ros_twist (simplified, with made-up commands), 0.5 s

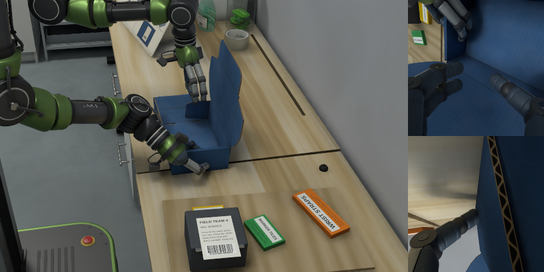R 484 -144 28, 75 11 -65, -10 99 5, 3, tips 0 -3 142, 12 18 146, -12 17 145. L 491 4 138, 13 -60 -79, -5 79 -61, 30, tips 0 25 145, 12 -23 146, -12 -23 146. Base. Camera 222 -1193 922, 19 78 -60, 98 -21 3

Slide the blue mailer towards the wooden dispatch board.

right_twist: {linear: {x: 0.023, y: -0.101, z: -0.009}, angular: {x: 0.00, y: 0.00, z: -0.02}}
right_gripper: {position: 0.000}
right_thumb: {thumb_x: 0.000, thumb_y: 0.000, thumb_z: 0.000}
right_index: {index_x: 0.000, index_y: 0.000, index_z: 0.000}
right_middle: {middle_x: 0.000, middle_y: 0.000, middle_z: 0.000}
left_twist: {linear: {x: -0.178, y: 0.059, z: -0.040}, angular: {x: -0.38, y: 0.13, z: -0.04}}
left_gripper: {position: 0.031}
left_thumb: {thumb_x: 0.000, thumb_y: 0.000, thumb_z: 0.000}
left_index: {index_x: 0.000, index_y: 0.000, index_z: 0.000}
left_middle: {middle_x: 0.000, middle_y: 0.000, middle_z: 0.000}
cmd_vel: {linear: {x: 0.000, y: 0.000}, angular: {z: 0.000}}
